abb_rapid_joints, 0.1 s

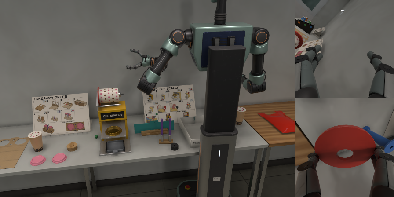R joints -3 8 88 24 -71 -92, 455 -229 886, 25 25 -93, 0 97 26, 122, tips 0 -69 147, 12 71 147, -12 70 147. L joints -24 36 135 -65 -101 -148, 333 535 1302, 22 97 10, 66 -22 72, 115, tips 0 67 145, 12 -65 147, -12 -65 147. Torso joints 931. Base. Camera -1356 439 1760, 91 -1 -42, -3 -100 -3
T_ROB_R: MoveAbsJ [-3.1,8.1,88.3,23.5,-70.7,-91.8], vmax, fine, tool0;
T_ROB_R: g_MoveTo 122.2;
T_ROB_R: Set_thumb [0.0,-68.8,146.6];
T_ROB_R: Set_index [11.5,71.0,147.2];
T_ROB_R: Set_middle [-11.5,70.0,147.0];
T_ROB_L: MoveAbsJ [-24.3,35.8,135.2,-65.3,-100.8,-148.4], vmax, fine, tool0;
T_ROB_L: g_MoveTo 114.8;
T_ROB_L: Set_thumb [0.0,66.7,145.4];
T_ROB_L: Set_index [11.5,-65.4,146.7];
T_ROB_L: Set_middle [-11.5,-64.8,146.6];
Set_torso [930.8];
Set_base [0.0,0.0,0.0];

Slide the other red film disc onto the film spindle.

T_ROB_R: MoveAbsJ [-5.0,12.7,92.9,39.3,-76.9,-81.8], vmax, fine, tool0;
T_ROB_R: g_MoveTo 107.5;
T_ROB_R: Set_thumb [0.0,-34.5,150.7];
T_ROB_R: Set_index [11.5,45.1,153.5];
T_ROB_R: Set_middle [-11.5,40.6,152.0];
T_ROB_L: MoveAbsJ [-24.2,35.7,135.1,-65.2,-100.8,-148.4], vmax, fine, tool0;
T_ROB_L: g_MoveTo 115.1;
T_ROB_L: Set_thumb [0.0,66.3,145.3];
T_ROB_L: Set_index [11.5,-65.4,146.5];
T_ROB_L: Set_middle [-11.5,-65.1,146.5];
Set_base [0.0,-0.1,0.0];
